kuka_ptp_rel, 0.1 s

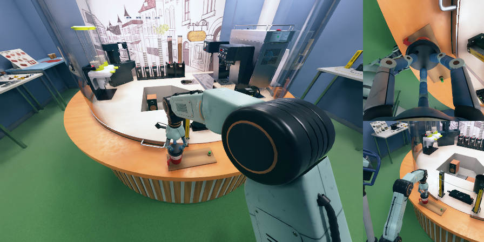R joints -25 23 83 -5 64 77, 483 222 122, 1 0 -100, 64 -77 0, 31, tips 0 -24 146, 21 11 146, -21 12 146. Torso joints 149. Base. Camera 68 206 613, 79 -3 -62, -3 -100 0

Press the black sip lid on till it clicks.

PTP_REL {A1 0.02, A2 0.16, A3 0.17, A4 -0.02, A5 -0.32, A6 0.02}
GRIP(32.0)
